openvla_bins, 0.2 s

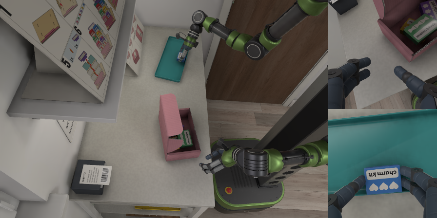R 105 -314 1406, -32 47 82, 25 -80 55, 56, tips 0 -36 145, 12 37 147, -12 37 147. L 172 213 964, -69 34 64, 45 -49 75, 41, tips 0 29 146, 12 -28 147, -12 -29 147. Base. Camera 1823, 7 -55 -83

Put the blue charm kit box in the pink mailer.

124 124 110 126 133 131 83 128 128 128 128 128 128 128 128 128 128 128 128 128 128 128 82 128 128 128 128 128 128 128 128 128 128 128 128
